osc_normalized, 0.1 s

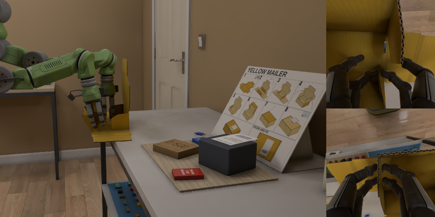R 476 -112 819, 20 -3 -98, 14 99 0, 6, tips 18 -11 146, 18 11 147, -18 11 147, -18 -11 147. L 542 97 807, 1 0 -100, 7 100 0, 76, tips 18 46 147, 18 -46 147, -18 -7 141, -18 6 140. Base. Camera 350 -1451 1123, 28 94 -18, 96 -28 0

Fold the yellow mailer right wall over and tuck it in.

[0.003, -0.001, -0.001, 0.001, 0.029, 0.000, 1.00, 0.000, 0.007, 0.000, 0.000, -0.009, 0.000, 0.000, -0.009, 0.000, 0.000, 0.009, 0.000, 0.000, 0.000, 0.000, 0.000, 0.000, 0.000, -0.21, 0.000, 0.000, 0.000, 0.000, 0.000, 0.000, 0.000, 0.000, 0.000, 0.000, 0.000, 0.000, 0.000, 0.000, 0.000]
